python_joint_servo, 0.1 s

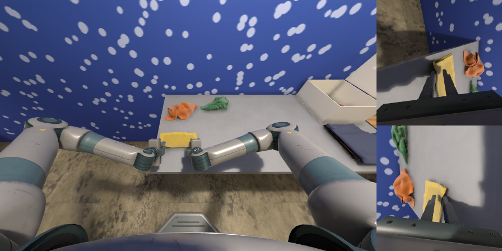R joints 63 22 -108 122 8 -89 17, 545 -19 34, 70 12 -70, -71 -1 -71, 24. L joints 70 39 -118 129 3 -78 22, 545 153 34, 70 -10 -70, 71 1 71, 24. Torso joints 750. Base. Head 0 49. Camera 134 1 692, 66 0 -75, 0 -100 0
right.servo_j([1.092, 0.391, -1.885, 2.123, 0.136, -1.548, 0.302])
right.gripper.move(0.024)
left.servo_j([1.214, 0.685, -2.065, 2.245, 0.052, -1.369, 0.383])
left.gripper.move(0.024)
torso.move(0.750)
base.move(0.000, 0.000, 0.000)
head.move(0.002, 0.850)

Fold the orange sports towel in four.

right.servo_j([1.082, 0.389, -1.888, 2.174, 0.126, -1.603, 0.311])
left.servo_j([1.212, 0.684, -2.080, 2.298, 0.037, -1.423, 0.397])
torso.move(0.748)
head.move(0.002, 0.849)
